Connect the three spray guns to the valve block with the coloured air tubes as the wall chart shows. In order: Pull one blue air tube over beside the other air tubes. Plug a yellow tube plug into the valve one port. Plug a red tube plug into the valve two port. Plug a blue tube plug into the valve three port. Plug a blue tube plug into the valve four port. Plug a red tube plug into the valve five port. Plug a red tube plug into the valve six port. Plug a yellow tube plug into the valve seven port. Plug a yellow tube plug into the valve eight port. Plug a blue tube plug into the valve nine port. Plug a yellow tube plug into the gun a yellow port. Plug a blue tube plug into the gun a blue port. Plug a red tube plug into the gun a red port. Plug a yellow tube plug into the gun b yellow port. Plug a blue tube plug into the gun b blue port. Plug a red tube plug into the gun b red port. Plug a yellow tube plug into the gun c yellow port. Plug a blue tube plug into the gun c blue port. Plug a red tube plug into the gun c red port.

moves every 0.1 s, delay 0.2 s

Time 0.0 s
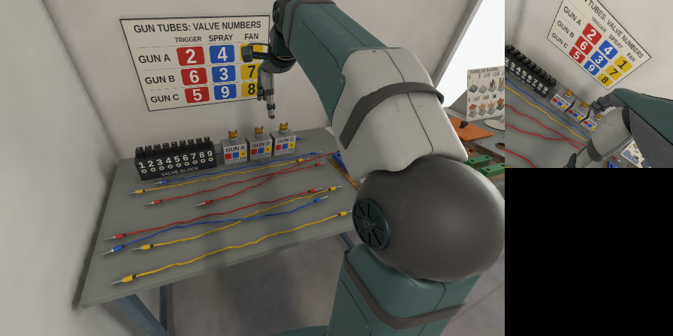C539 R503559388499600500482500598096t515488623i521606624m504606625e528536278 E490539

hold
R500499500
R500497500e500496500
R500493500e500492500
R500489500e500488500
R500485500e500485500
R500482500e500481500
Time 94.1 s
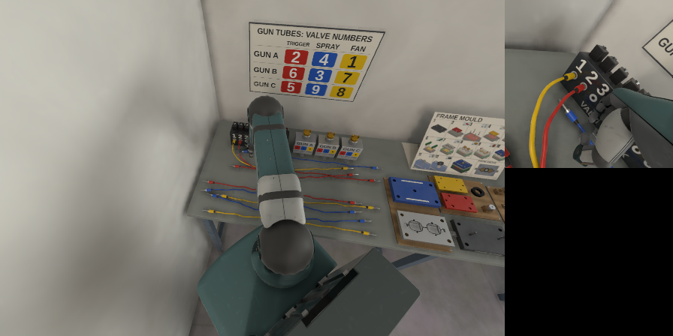C555 R491730438501600504488496599012t517527606i517566608m506544575e501602365 E463555

R495504506501484488500
R495504506501485489500
R495506506501487491500
R496509504501492494500
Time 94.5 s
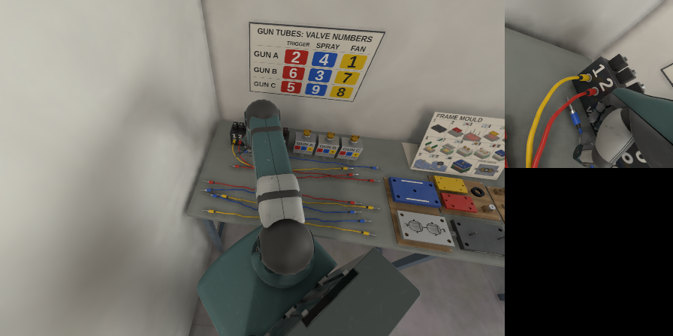C555 R489732441517598508465498594012t517527606i518566608m506544575e499606365 E463555

R498511501501498499500
R499511499500504503500i500501500
R498508498499509507500
R498504496498513510500
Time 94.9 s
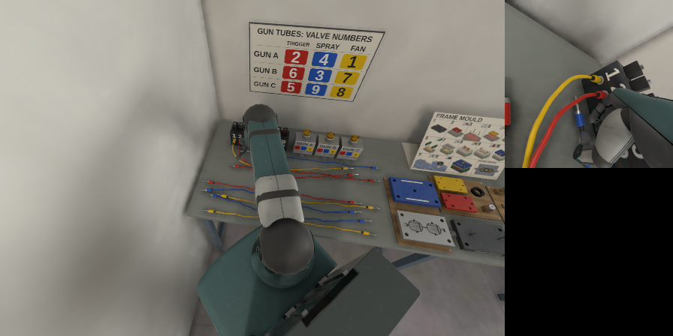C555 R488736442522597512457499590012t517527606i517565608m506544575e498610365 E463555

R499502496498515512500
R499501497498516512500
R498500498498515512500
R498500499498515512500
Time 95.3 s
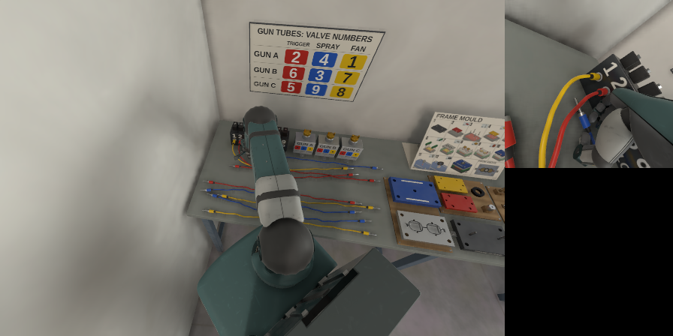C555 R486738440509599507474496597012t517527606i518566608m506544575e499610365 E463555

R498500499499516512500i499500500
R499500499499516513500
R498500499498516513500i499501500
R498501499498515512500
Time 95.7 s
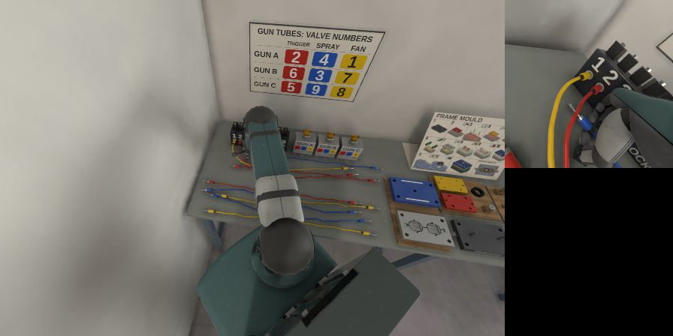C555 R485738439492600505497495600012t517527606i518565608m506544575e499610366 E463555

R498502499498513511500
R498505499499511509500
R499505499499507506500
hold
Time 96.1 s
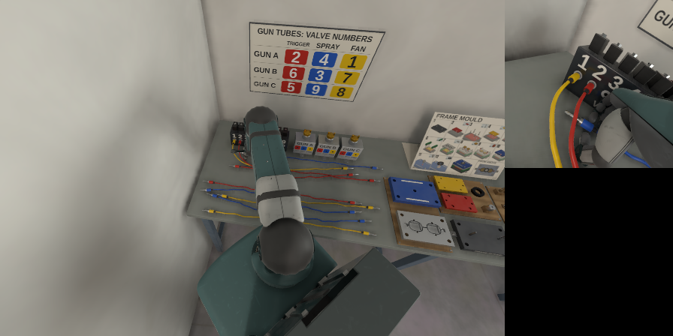C555 R483738439477597505518499598012t517527606i517566608m506544575e499611366 E463555

R500501500500501501500
hold
Rt500505500i500495500
hold
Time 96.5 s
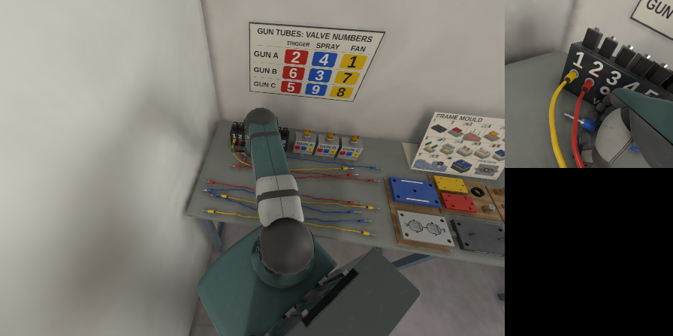C555 R483739439473596506522500597012t517527606i517566608m506544575e499612366 E463555

Ri500495500
Ri501495500
Rt500501500i501495500
Rt500502500i501495500
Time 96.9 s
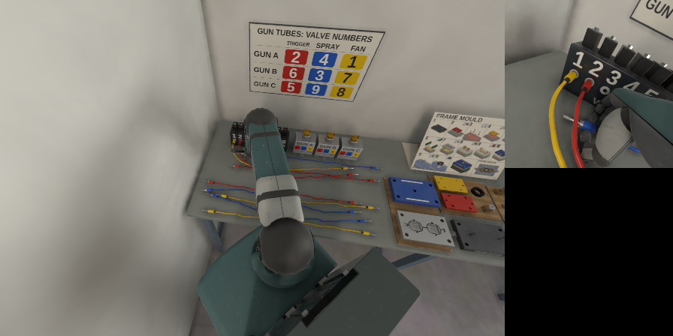C555 R483739439473596506522500597005t517532606i518562608m506544575e499612366 E463555

Rt500499499i500499499
Rt501503498i501497497m500500498
Rt501506497i501494496m500500497
Rt501508496i501493496m500500497
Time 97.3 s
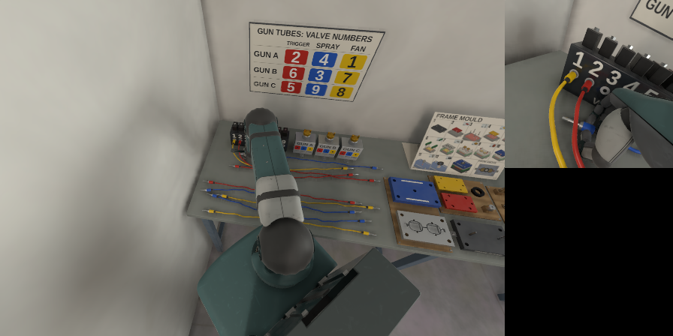C555 R483739439473596506522500597004t517532606i519558608m506544575e499612366 E463555

Rt501508497i501492497m500500497
Rm500500497
Rm500500497
Rm500500497
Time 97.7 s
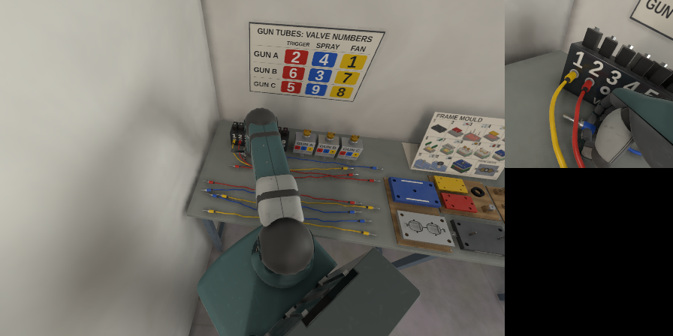C555 R483739439473596506522500597001t518534606i519557607m506544571e499612366 E463555

Rm500500497
hold
Rm500500497
hold
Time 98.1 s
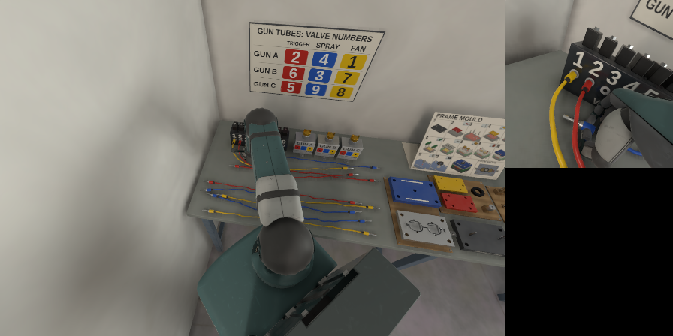C555 R483739439473596506522500597001t518534606i519557608m506544566e499612366 E463555

hold
R509499498500502500500t501512494i502489494m500501498
R518495496500503500500t501513493i502488493
R520483495499504501500t501514492i502486492
R516470493498506502500
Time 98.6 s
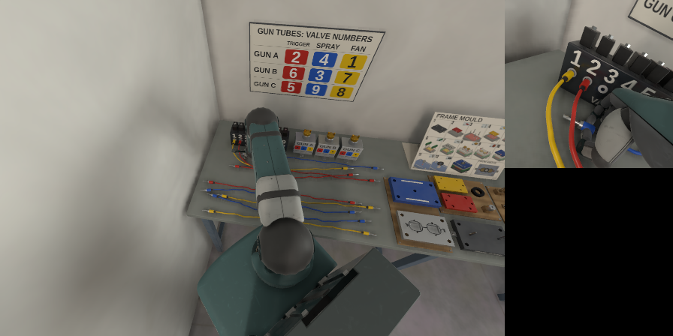C555 R486739438473596507524500597001t518534606i520557608m506545563e501611366 E463555

R508461486496509506500t502515492i500487493
R501460481494513509500
R498470484493516512500
R497483490491518513500
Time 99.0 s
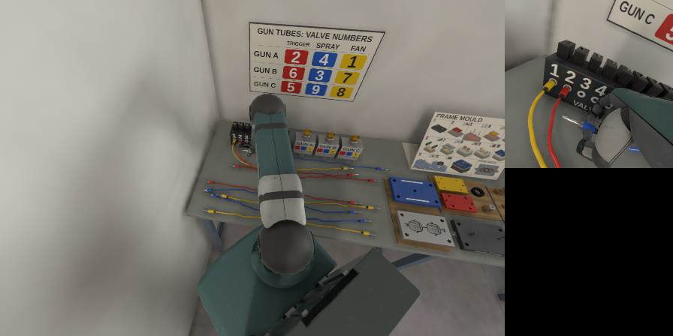C555 R490724433467594506536507593001t517534606i519556608m506545563e503595364 E463555

R498493496491519512500
R498497499491519512500
R498499500491520511500
R498500500491520511500
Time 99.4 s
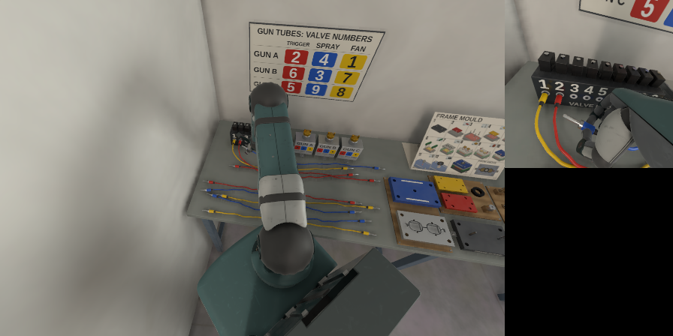C555 R488719430452587506557526578001t517534606i519557608m506545563e503589362 E463555

R498500500492520510500
R498500499492521510500
R499499499491521509500
R499499500491521508500
